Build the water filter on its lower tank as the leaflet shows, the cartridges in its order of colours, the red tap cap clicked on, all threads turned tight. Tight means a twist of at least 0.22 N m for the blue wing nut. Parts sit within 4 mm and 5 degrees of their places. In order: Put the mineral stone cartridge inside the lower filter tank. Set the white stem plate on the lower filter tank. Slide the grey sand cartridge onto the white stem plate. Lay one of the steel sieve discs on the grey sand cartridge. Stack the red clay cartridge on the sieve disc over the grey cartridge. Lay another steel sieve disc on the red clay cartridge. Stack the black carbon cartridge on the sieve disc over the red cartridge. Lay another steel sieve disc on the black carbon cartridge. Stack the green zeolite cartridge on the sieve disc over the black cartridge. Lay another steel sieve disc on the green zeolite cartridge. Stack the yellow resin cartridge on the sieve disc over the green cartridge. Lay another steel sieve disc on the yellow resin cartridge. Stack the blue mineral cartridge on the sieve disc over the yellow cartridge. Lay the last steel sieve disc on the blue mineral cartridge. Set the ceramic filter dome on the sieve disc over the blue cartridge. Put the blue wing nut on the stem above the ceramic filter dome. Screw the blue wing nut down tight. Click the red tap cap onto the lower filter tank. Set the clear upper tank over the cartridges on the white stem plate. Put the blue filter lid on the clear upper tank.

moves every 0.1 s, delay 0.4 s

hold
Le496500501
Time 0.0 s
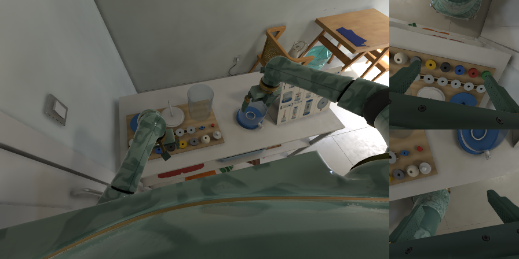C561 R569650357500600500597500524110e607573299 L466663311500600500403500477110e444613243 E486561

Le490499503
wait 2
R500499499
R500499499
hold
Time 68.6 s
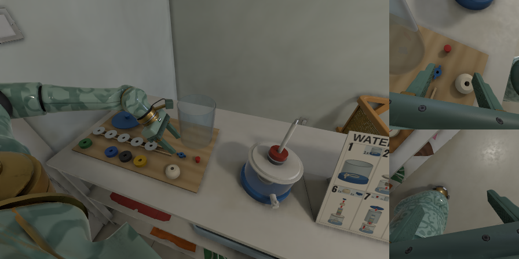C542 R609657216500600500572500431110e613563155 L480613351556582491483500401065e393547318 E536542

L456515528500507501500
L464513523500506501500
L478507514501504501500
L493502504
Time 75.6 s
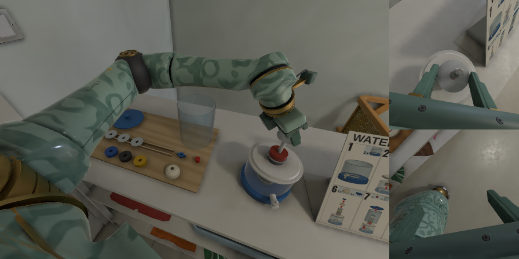C542 R609657216500600500572500431110e613563155 L566584331556582511520500402052e465543341 E536542

hold
hold
L499499500
hold
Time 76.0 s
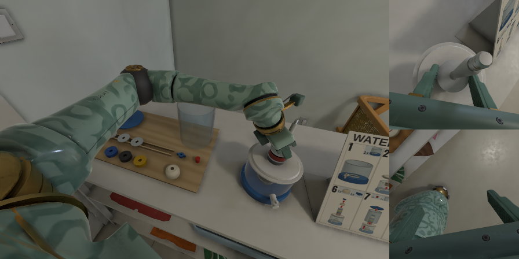C542 R609657216500600500572500431110e613563155 L565597331556582511520500402052e465550341 E536542

hold
L500499500500500500510
L500500500500500500509
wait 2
L495494499
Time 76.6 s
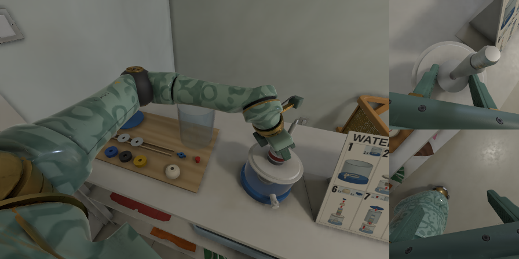C542 R609657216500600500572500431110e613563155 L565597331556582511520500402052e465550341 E536542

L484481497
L470476498
L455485503500501500500
L444499508499502500500
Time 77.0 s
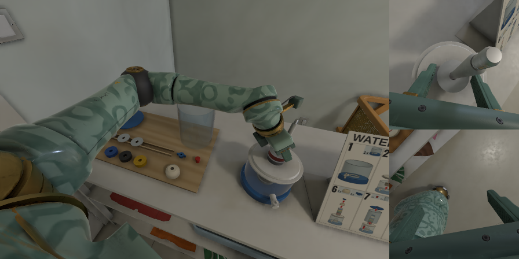C542 R609657216500600500572500431110e613563155 L565597331556582511519500402061e464550341 E536542

L439510511499502500500
L437515512500502500500e434503489
L438517512500503501500
L437518512500503501500
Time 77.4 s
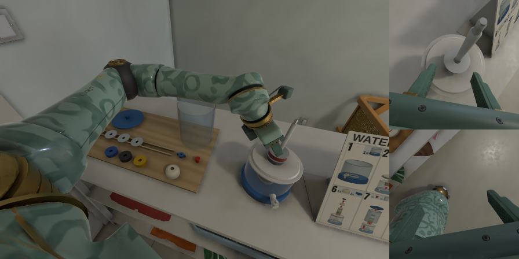C542 R609657216500600500572500431110e613563155 L553590331556582511519501402061e453547342 E536542

L437519512499502500500
L438518512499502500500
L438517512500502501500
L437518512500503501500
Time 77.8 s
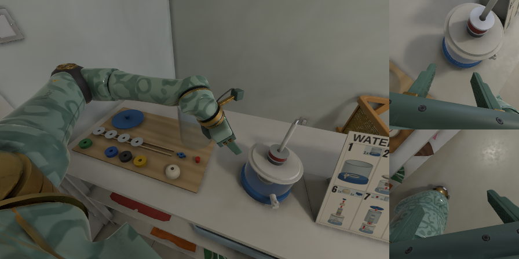C542 R609657216500600500572500431110e613564155 L524597336556582509515500401061e417549335 E536542

L438518512
L437518512500502500500
L438517512500503500500e472493463
L439517512500503501500
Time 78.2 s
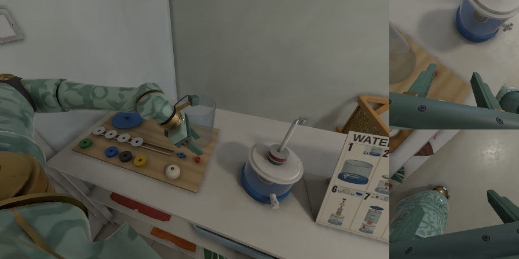C542 R609657216500600500572500431110e613564155 L500604341557582507513500401061e399548323 E536542

L439518513500503501500
L438518512
L437518512500502501500
L438517512500503500500e494503487
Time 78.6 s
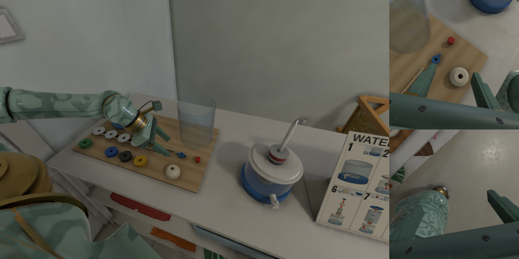C542 R609657216500600500572500431110e613563155 L469612347557582505509500400061e382543303 E536542

L441517512501503500500e497505493
L447516511501503501500e499505498
L458512508
L471507506
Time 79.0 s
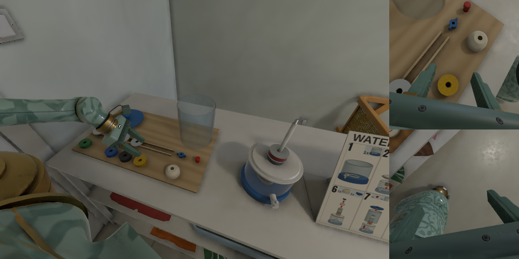C542 R609657216500600500572500431110e613563155 L445619351557582503506500400061e379542296 E536542

L487504503500501501500
L497501501
hold
hold
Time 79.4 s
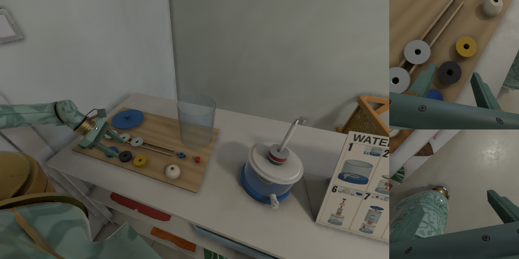C542 R609657216500600500572500431110e613564155 L423626356557582502503500400061e378544294 E536542

L506509500
L511518500
L513520500
L512518500
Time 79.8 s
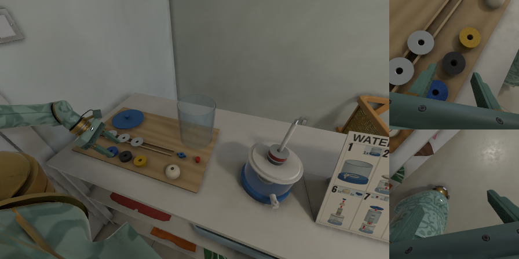C542 R609657216500600500572500431110e613564155 L419627356557582501502500400061e378544295 E536542

L510516500
L509513500
L506507500
hold
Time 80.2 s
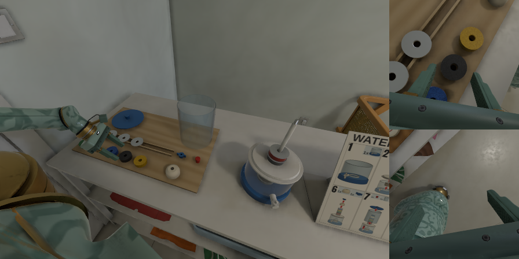C542 R609657216500600500572500431110e613564155 L424634356557582501502500400061e380546300 E536542

hold
L499500499500500500460
L500500500500500500460
L500500500500500500490
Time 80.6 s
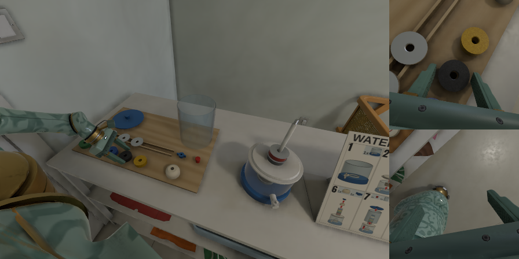C542 R609657216500600500572500431110e613564155 L427638357557582501502500400061e382547302 E536542

L500500500500500500490
L500497499500500500490
L503482499
L510466498500499500500
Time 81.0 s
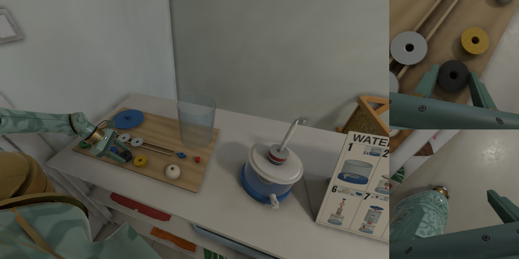C542 R609657216500600500572500431110e613564155 L427638357557582501502500400051e382547303 E536542

L526460493
L542463490500498500500e495493489
L552467489e498497496
L555469488500498499500
L556469487499497499500
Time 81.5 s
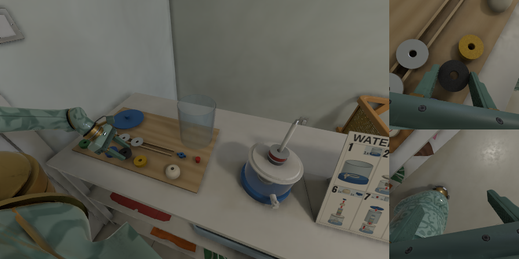C542 R609657216500600500572500431110e613564155 L429631356556583502503500400051e380545299 E536542

L556470487499497499500
L557469487500498499500
L556470487500498499500
L555470487500497499500
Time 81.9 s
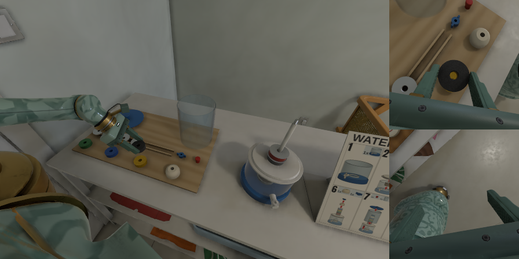C542 R609657216500600500572500431110e613564155 L452615351556583504506500400051e380542298 E536542

L555470487
L556469487500498499500
L556470487499497500500
L555470488
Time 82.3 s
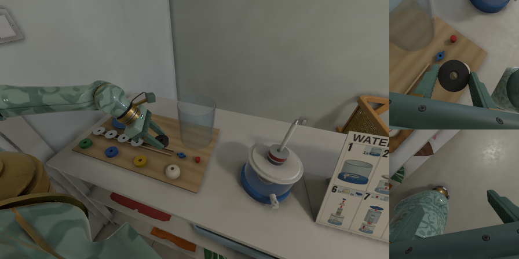C542 R609657216500600500572500431110e613564155 L477602345556583505509500400051e386544309 E536542

L555470487500498499500e551496537
L555470487500497499500e554490533
L555469487e559485528
L555470487500498500500e562484522
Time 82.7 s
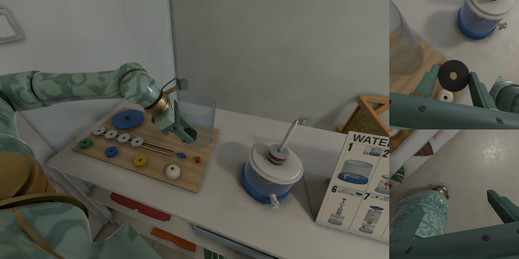C542 R609657216500600500572500431110e613564155 L499590341556583507512500401051e398546322 E536542

L555470487501497500500
L554471487501498499500
L550472488500498499500
L541477490
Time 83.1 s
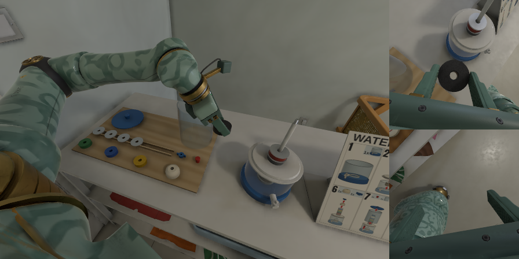C542 R609657216500600500572500431110e613564155 L526575335555583509516500401051e429540339 E536542

L529483493500499499500
L514491496
L504497499
hold
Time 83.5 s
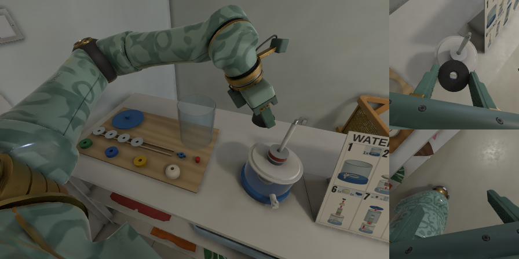C542 R609657216500600500572500431110e613564155 L546565330555583511519500402051e448534342 E536542

hold
L510499502
L521499504
L524500505501500500500
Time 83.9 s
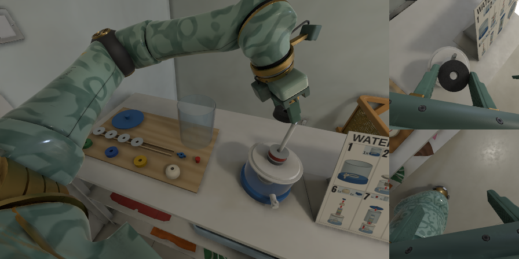C542 R609657216500600500572500431110e613564155 L555560328555583511520500402051e457531341 E536542

L520500505
L512503503
L506508501
L502511500
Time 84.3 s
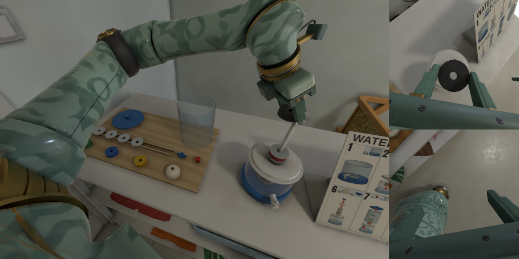C542 R609657216500600500572500431110e613564155 L561560329555583511520500402051e464531340 E536542

L500513500
L499513500
L499515499
L500522499
